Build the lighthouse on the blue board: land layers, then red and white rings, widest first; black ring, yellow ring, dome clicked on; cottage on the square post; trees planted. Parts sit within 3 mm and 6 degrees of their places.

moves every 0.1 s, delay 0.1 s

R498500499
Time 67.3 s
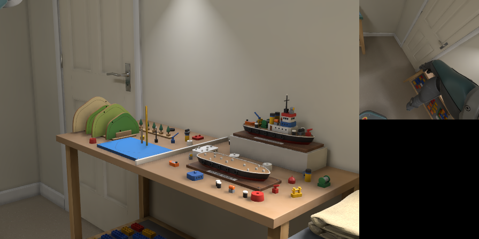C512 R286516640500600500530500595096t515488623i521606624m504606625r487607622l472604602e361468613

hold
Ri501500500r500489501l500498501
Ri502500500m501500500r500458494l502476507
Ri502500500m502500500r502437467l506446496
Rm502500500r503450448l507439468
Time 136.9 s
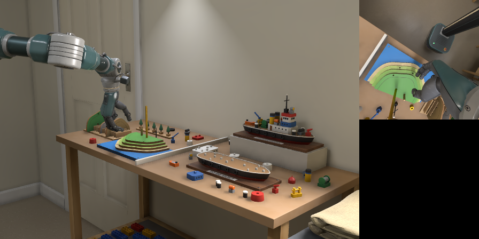C512 R447585658550575543438566457035t515522624i523572625m507572625r490541564l478540557e418515574

R472467535501517509500r500499501e509493529
R476479537500518509500
R480490537500517510500
R483496536501517510500
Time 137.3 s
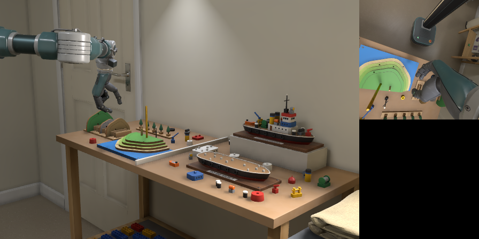C512 R436572671549581532422557474034t515522624i523571625m507571626r490540566l479540559e422513586

R484498536502518510500
R483499536501518509500
R483499536501517509500
R483498537501517510500
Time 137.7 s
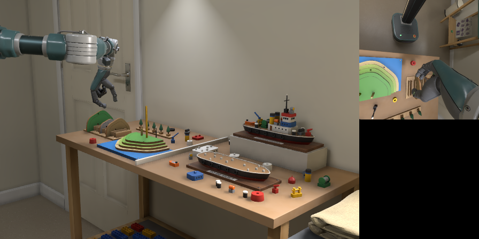C512 R429571686543588521410544496034t515522624i523571625m507571626r490540566l479540559e423515601

R484499536501518510500e498503530
R484500536501518509500e497503529
R484502535502517509500e497503528
R484505534502517509500e496507526
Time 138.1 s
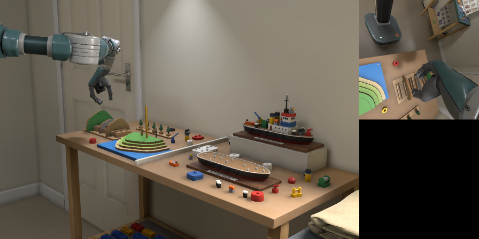C512 R422571701534593512407531520034t515522624i523571625m507571626r490540566l479540559e422516614

R485506533501518509500
R485509533501518510500
R485513532502517510500
R486515532502517509500
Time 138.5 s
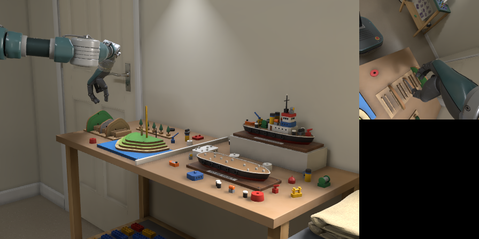C512 R415574715522597505412518543034t515522624i523571625m507571626r490540566l479540559e420520624

R487516531501517509500
R487516529501517509500
R488515526501516508500
R490511520501512505500
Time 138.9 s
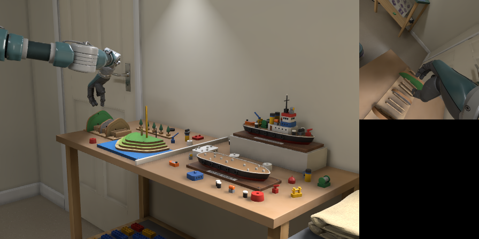C512 R409581728509600502423505564034t515522624i523571625m507571626r490540566l479540559e416525633

R493506512501507503500
R496502505501503502500e498500505
hold
R499499500
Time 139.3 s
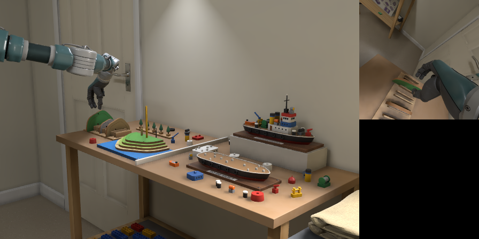C512 R406585734502600502431500573034t515522624i523571625m507571626r490540566l479540559e414528637

hold
hold
R498505500t500505500i500495500m500494500
R498512500
R498519500500500499500t500505500i500495500m500494500
